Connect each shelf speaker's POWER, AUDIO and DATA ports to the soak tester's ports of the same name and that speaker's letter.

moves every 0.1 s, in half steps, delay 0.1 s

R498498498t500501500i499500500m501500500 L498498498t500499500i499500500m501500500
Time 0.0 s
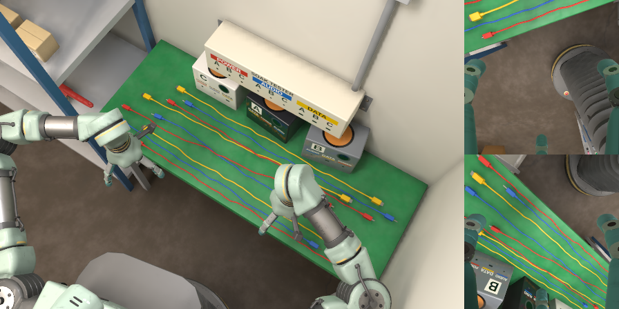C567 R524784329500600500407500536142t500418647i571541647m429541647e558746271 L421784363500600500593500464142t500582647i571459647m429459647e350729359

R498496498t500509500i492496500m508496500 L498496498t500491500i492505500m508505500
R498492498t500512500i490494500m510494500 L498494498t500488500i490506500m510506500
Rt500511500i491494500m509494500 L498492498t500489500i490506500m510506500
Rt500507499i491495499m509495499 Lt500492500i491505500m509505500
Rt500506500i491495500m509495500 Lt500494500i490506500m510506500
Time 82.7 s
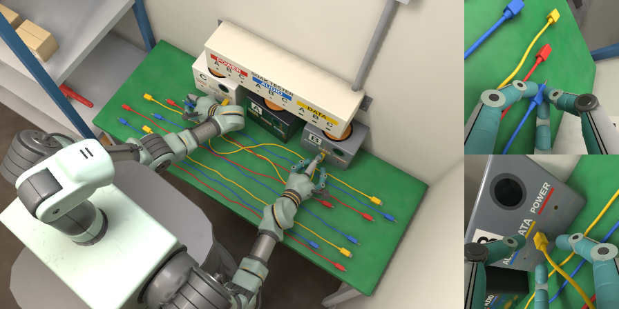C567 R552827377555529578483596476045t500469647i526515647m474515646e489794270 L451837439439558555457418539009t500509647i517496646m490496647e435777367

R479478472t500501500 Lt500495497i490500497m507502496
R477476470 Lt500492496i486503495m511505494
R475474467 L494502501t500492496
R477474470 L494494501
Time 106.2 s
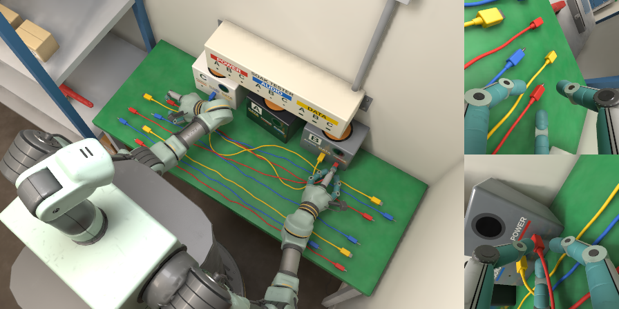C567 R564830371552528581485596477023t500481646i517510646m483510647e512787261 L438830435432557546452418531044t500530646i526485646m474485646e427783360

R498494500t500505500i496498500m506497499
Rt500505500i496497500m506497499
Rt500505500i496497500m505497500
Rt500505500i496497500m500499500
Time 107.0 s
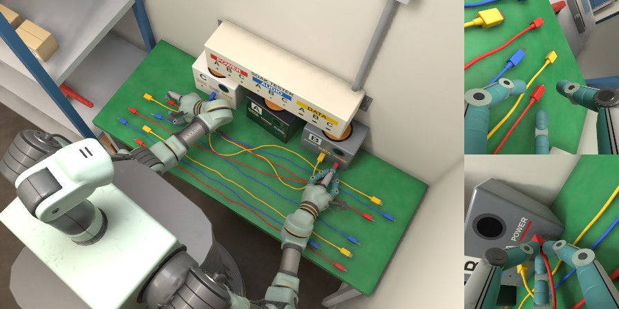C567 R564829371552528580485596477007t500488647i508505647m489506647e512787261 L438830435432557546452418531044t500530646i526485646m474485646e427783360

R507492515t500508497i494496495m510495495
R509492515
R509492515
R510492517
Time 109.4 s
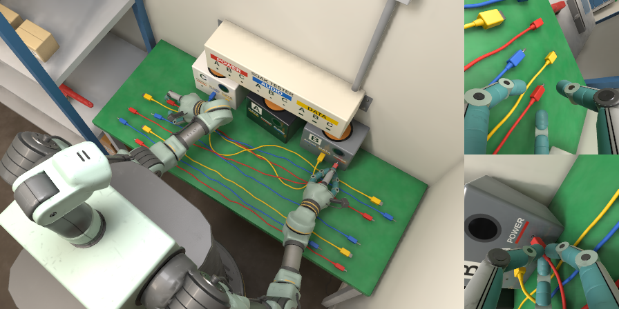C567 R565831373552530580484595475006t500495644i507509646m489511647e514786264 L438830435432557546452418531044t500530646i526485646m474485646e427783361

R514472521
hold
R514472521
hold
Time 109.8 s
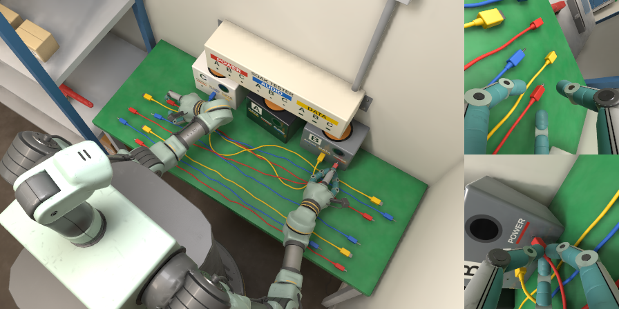C567 R565830372552530580483595475006t500495644i507510646m489512647e515786264 L438830435432557546452418531044t500530646i526485646m474485646e427783361

hold
hold
hold
R509476515
R503478508
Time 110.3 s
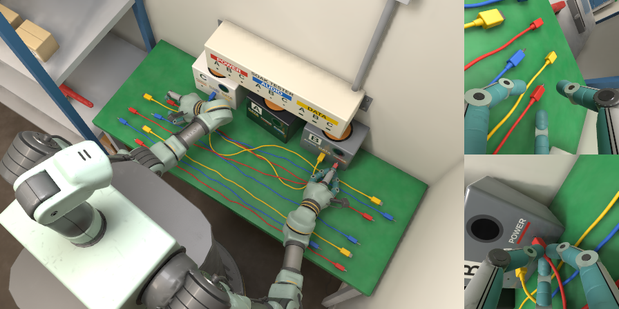C567 R565830372552530580484595475006t500495644i507510646m489511647e515786263 L438830435432557546452418531044t500530646i526485646m474485646e427783361

R502482504
R502486502
R502490502
R500492502t500502499
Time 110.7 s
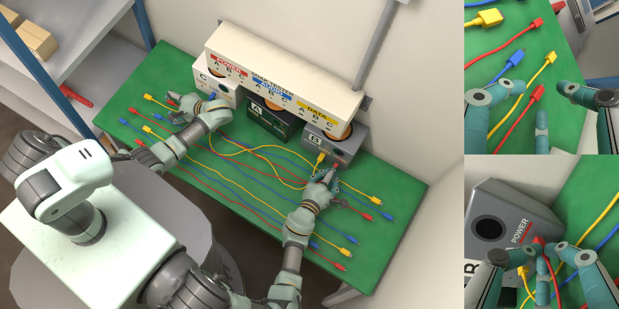C567 R565829372552529580484596476005t500493645i508508646m489509647e514786262 L438830435432557546452418531044t500530646i526485646m474485646e427783361

hold
hold
hold
hold
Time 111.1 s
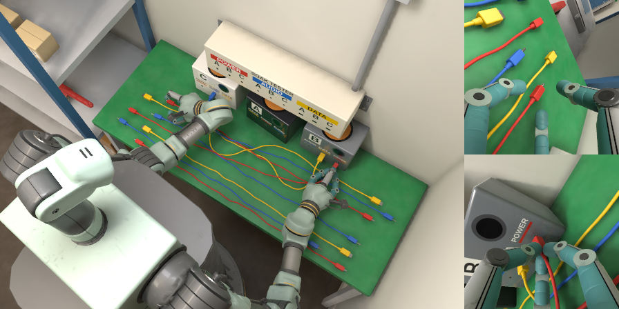C567 R565829372552528580485596476005t500491646i508506646m489507647e513786262 L438830435432557546452418531044t500530646i526485646m474485646e427783360

hold
hold
R502490502
R502488502
R504486504
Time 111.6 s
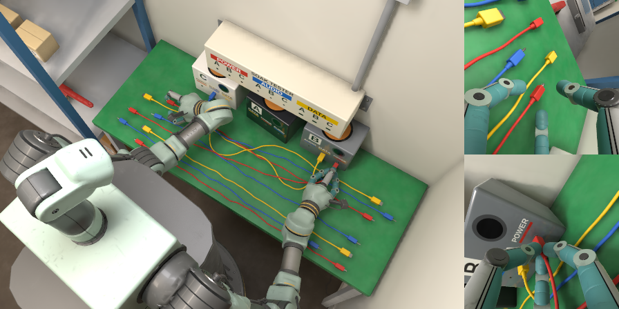C567 R565829371552528580484596476005t500491646i508506646m489507647e513786262 L438830435432557546452418531044t500530646i526485646m474485646e427783360

Rt500505498i492494496m510493495
R506488505t500506497i491493495m511493494
Rt500507496i490493494
R504490504502500498500t500508496i489492493m513492493
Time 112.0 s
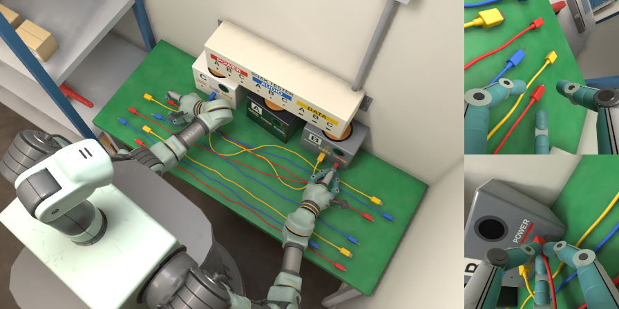C567 R565829371552528580484596476005t500491646i508506646m489507647e514786261 L438830435432557546452418531044t500530646i526485646m474485646e427783360

Rt500508496i488491492m514491492
Rt500508495i487491491m515490491
Rt500509495i486490491m516490490
Rt500510495i485490490m517489490
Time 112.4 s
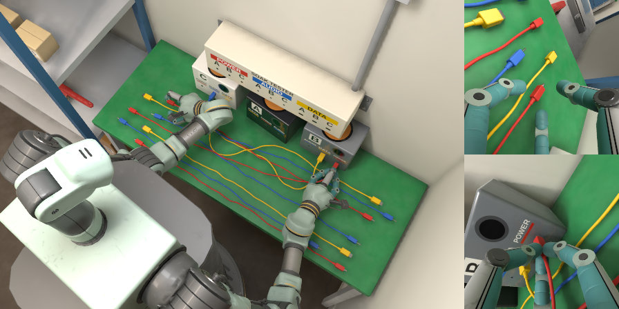C567 R565828371552528581485596476004t500493645i508506646m489507647e514786261 L438830435432557546452418531044t500530646i526485646m474485646e427783360

Ri484489489m518489489
Rt500508496i483489488m519488488
Rt500509495i481489487m520488487
Rt500510494i480488486m521487486
Rt500511493i479488485m522487484
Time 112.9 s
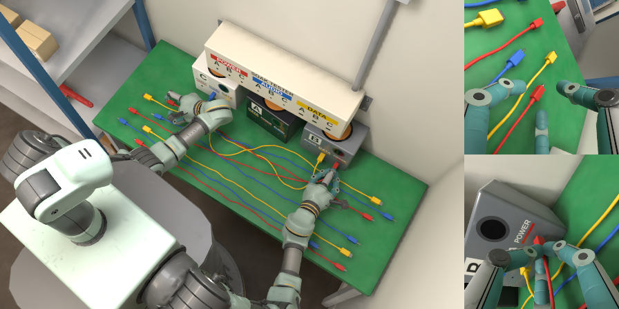C567 R565828371552528581485596477002t500495644i508505646m490506647e514786261 L438830435432557546452418531044t500530646i526485646m474485646e427783360

Rt500512493i478487484m523486484
R505494509t500512492i478487483m524486483
R509494511t500513492i477486482m524485482
R511496515t500514491i476486481m525485481
R513494515i475485480m526484480
R512494517t500515490i474484479m527484479
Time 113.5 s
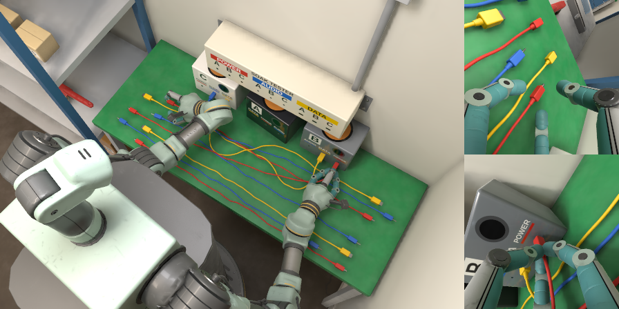C567 R565828371552528581485596477002t500495644i508505646m490507647e514786262 L437830435432557546452418531044t500530646i526485646m474485646e427783360

R514492517t500515490i473484478m528483478 L500498502
R514490519t500516490i472483477m529482477
Rt500516490i471482476m529481476
R511490513t500517488i470482474m530481474
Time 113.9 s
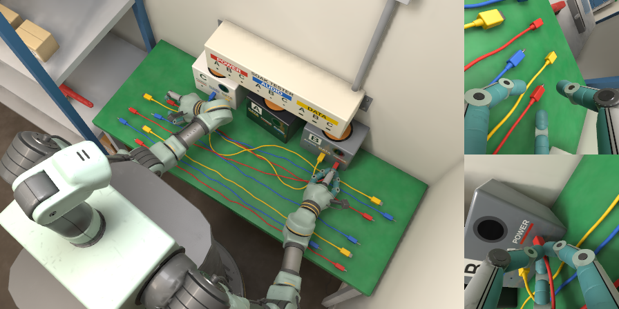C567 R565829372552528581485596477001t500496643i508505647m490507647e514786263 L437830435432557546452418531044t500530646i526485646m474485646e427783361

R511490513
R511488513
hold
R511488515
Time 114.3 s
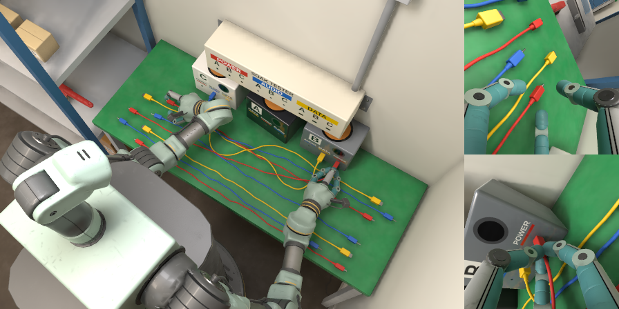C567 R565829372552528581484596476001t500496643i508505647m490507647e514786263 L437830435432557546452418531044t500530646i526485646m474485646e427783361

hold
hold
L495508512500496500500t500495500i496502500m503502500
L492518523498494502500t500489500i490506500m509505500
L489526531498492502500t500497499i496502499m504502499
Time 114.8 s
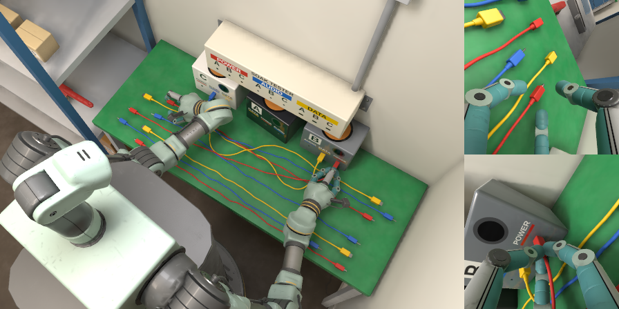C567 R565828372552528581484596476001t500496643i508505647m490507647e515786263 L437830436432557545452418531039t500527646i524486646m476486646e428783361

L489526529498492502500t500498500i499501500m501501500
L490522521t500497500i497502500m503502500
L491516515500496500500t500497501i497502501m503502501
L495510510500498498500t500497500i496502500
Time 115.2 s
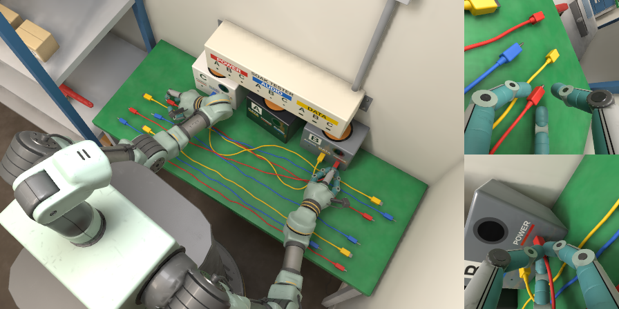C567 R565828372552529581484596476001t500496643i508505647m490507647e515786263 L435835440429557542451418529026t500521646i519489647m481489646e430779369

L499504510t500497499i497502499m503502499
L503502510t500492497i491505496m508505496
L503504510t500498500i496501499m503502499
L501506506t500496499i494503498m506503498
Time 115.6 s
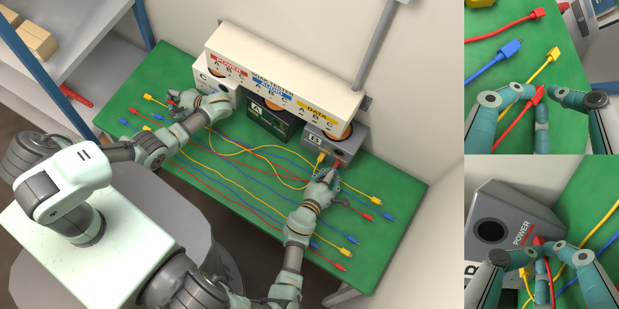C567 R565828372552529581484596476001t500496643i508505647m490507647e515786263 L436836442429557541451418529015t500515645i514493645m486493644e431777371

L500508502t500504501i503497502m497497502
L500506502t500504501i503496502
Li504495502m495497502
Lm497498502
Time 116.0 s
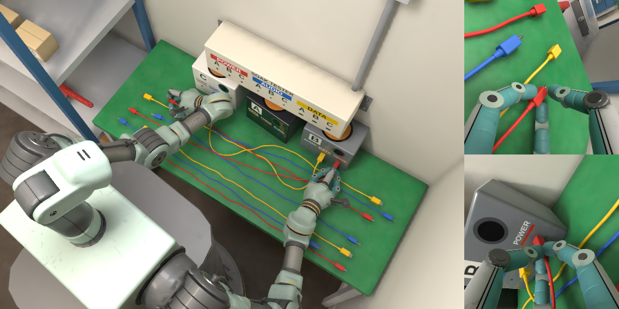C567 R565828372552528581484596476001t500496643i508505647m490507647e515786263 L436836442429557541451418529019t500519646i515493646m486492645e432776372

Li504495503m497498502
Li503494503m497497502
Li503494502
R507490509t500514491i474484478m527483478 L498506498t500496501i496500501m503501501
R500494500500500500500t500499498i490493490m511492490 L496508498t500496500i495501500
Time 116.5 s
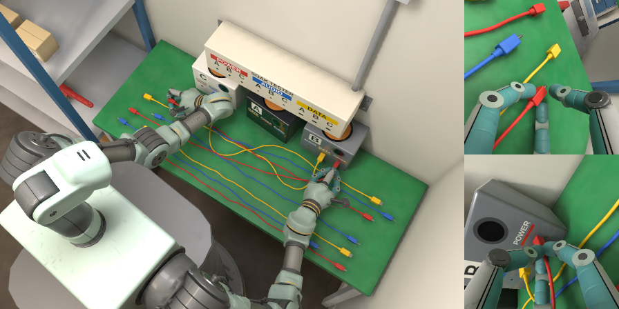C567 R565828372552528581484596476001t500496643i508505647m490507647e515786263 L436836442429557542451418529020t500519646i516492647m485492646e432776372

R494496495t500481502i510505498m492504498 L496510498t500495500i494501500m504502500
R493494493t500475503i518510500m484509500 Lt500494500i492501499m506501500
R489492487t500474504i520512502m482511501 Li496497499m506500500
R484488482t500489502i512507502m484509501 Lt500495500i496496499m506500500
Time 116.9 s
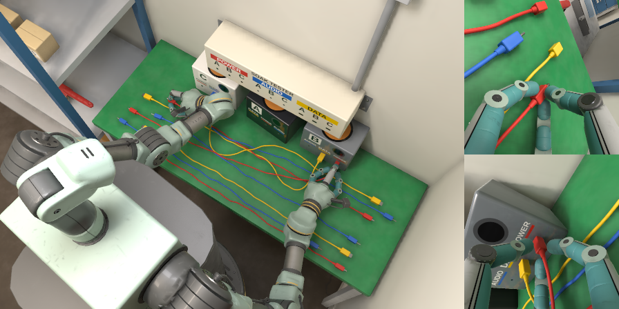C567 R565828372552529581484596476037t500472646i522512646m478513646e515785261 L437837442429557541451418529010t500511647i516497648m489497647e432776372

R482484478i504503501m490506501 Lt500494500m502497500
R478480474t500501500m494504500 L492504499t500497499i491499498m506500498
R479476470t500501500m497502500 Lt500494496i486502495m511503495
R477474468m499500500 Lt500492495i484504494m514505493
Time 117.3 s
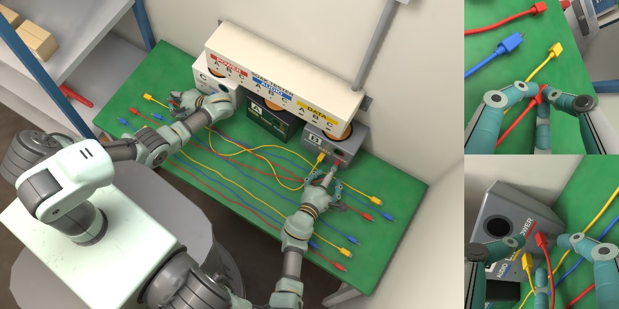C567 R562826367552529581484596476050t500469647i526515647m468519646e515785256 L436837442429557541451418529008t500509647i515497647m490497647e432776372

R477474470m502498501 L494500499
R477476470m505497500 L494492501i485503494
R478478474m505497500 L494480499
R484480476m504498500 L494470499
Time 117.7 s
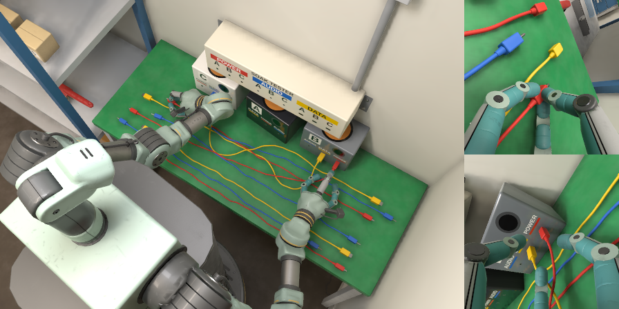C567 R559822362552529581484596476047t500470647i526515647m472516647e516783249 L436836442429557541451418529006t500507646i514497647m490497647e431777371

R488484483 L496462500t500495497i487503494m511504494
L496462498t500496498i488502495m510503495
L498468498500502500500
L498480498
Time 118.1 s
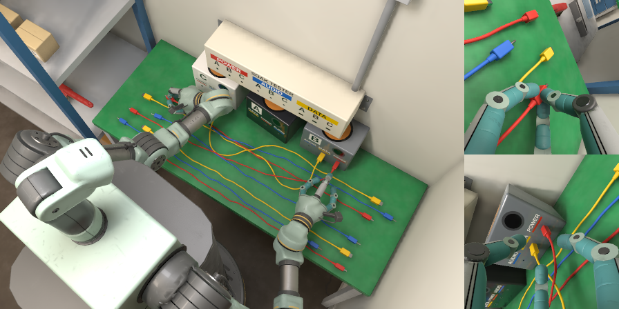C567 R558821360552529581484596476045t500470647i526515647m474515647e516782246 L436831442429557541451418529006t500507646i514496648m489496647e430779369

hold
hold
hold
Lt500495498i487504494m512505494
Re518490504 Lt500494497i486504493m513505493
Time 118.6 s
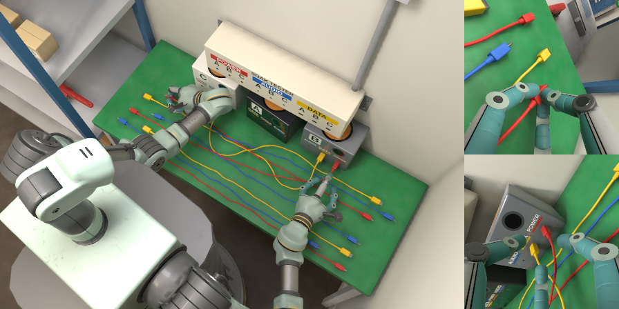C567 R558821360552529581484596476045t500470647i526515647m474515647e516782246 L436830442430557542451418530006t500507646i514496647m489496647e430779368

Re536480505
R498496500e551472509 Li486505493
Re555468511
Re557466513 Lm514506493
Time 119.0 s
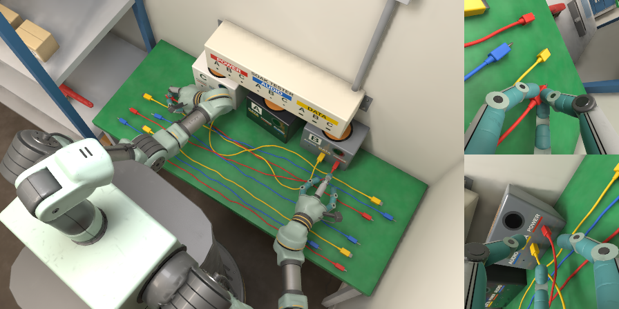C567 R558821360552529581484596476045t500470647i526515647m474515647e523779247 L436830442430557542451418530005t500506646i514496647m490496647e430779368

Re555464517
Re554464519
Re552464523
Re550464525
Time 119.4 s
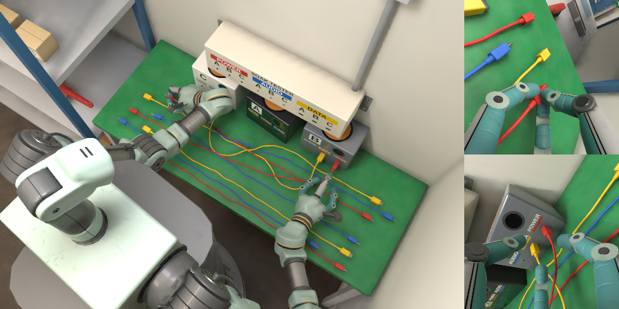C567 R558820360552528581484596476045t500470647i526515647m474515647e532773249 L436830442430557542451418530005t500506646i514496647m490496648e430779368

Re547464529
R498496496e540468526 L496496502
R501492488500506502500e523480512 L494490503500506500500
R500488476500514504500e506494499 L491482505500516500500
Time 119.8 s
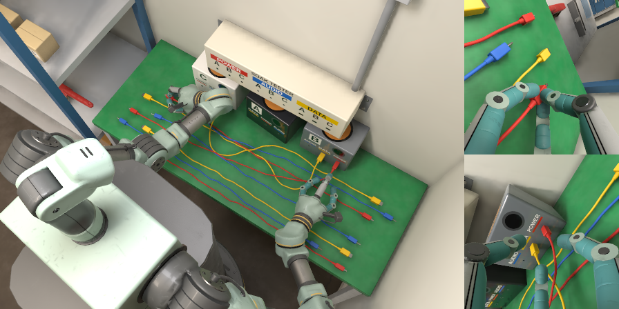C567 R558820359552528580484596476045t500470647i526515647m474515647e538768253 L436830442430557542451418530005t500506646i514496647m490496648e429779368

R501484464499526506500 L487472507502526500500
R503482452497534508500 L485464509502534500500
R503480446497540508500 L485460509502540500500
R501480444497544510500 L487460507502546500500
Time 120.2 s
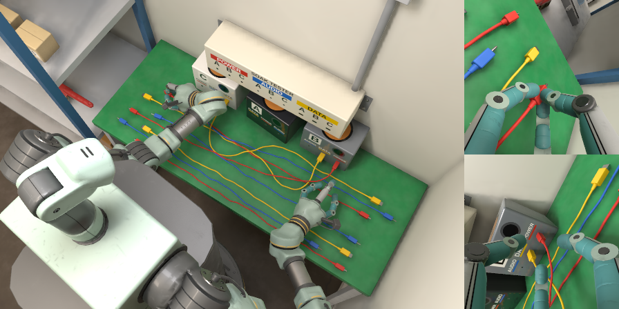C567 R559818353562531572477595479045t500470647i526515647m474515647e537768250 L435826444437557552456418536005t500506646i514496647m490496648e423784365

R501482446497548510500 L489462505502548500500
R501486450497548510500 L494466501502550500500
R498488456497550510500 L498468500504550500500
R498490458497550510500 L500472496504550500500
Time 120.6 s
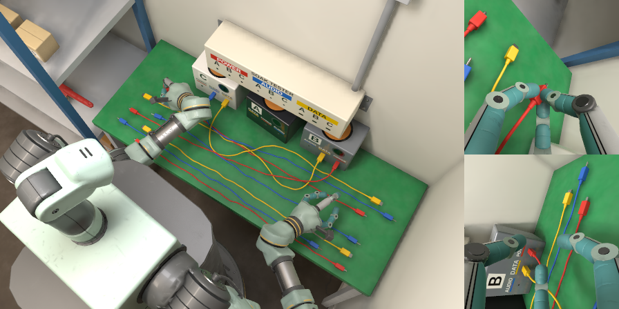C567 R560816343578537550465593486045t500470647i526515647m474515647e529775248 L434819445456556570469417547005t500506646i514496647m490496648e404790361

R498492462497550510500 L503476492504550500500
R497496464497548510500 L505480490502550500500
R493498467497548510500 L509484489502550502500e405492523
R491500469499548510500 L511486487502548500500e409486529
